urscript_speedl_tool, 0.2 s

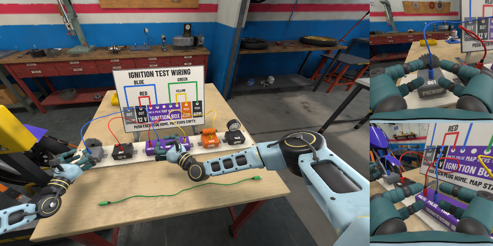R -107 473 423, -72 6 69, 69 -2 73, 24, tips 19 -20 109, 19 20 109, -19 21 109, -19 -20 109. L -437 492 385, 1 3 100, 100 4 -1, 25, tips 19 20 109, 19 -21 109, -19 -21 109, -19 20 109. Base. Camera 593, 0 65 76, 100 0 0

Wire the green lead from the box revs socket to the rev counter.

speedl(in_tool([0.025, 0.027, -0.134, 0.52, -0.24, -0.29]), a=5) # right
rq_move(200) # right
set_thumb([0.000, 0.000, 0.000]) # right
set_index([0.000, 0.000, 0.000]) # right
set_middle([0.000, 0.000, 0.000]) # right
set_ring([0.000, 0.000, 0.000]) # right
speedl(in_tool([0.056, 0.014, -0.065, -0.01, -0.40, 0.08]), a=5) # left
rq_move(198) # left
set_thumb([0.000, 0.000, 0.000]) # left
set_index([0.000, 0.000, 0.000]) # left
set_middle([0.000, 0.000, 0.000]) # left
set_ring([0.000, 0.000, 0.000]) # left
set_base([0.000, 0.000, 0.00])
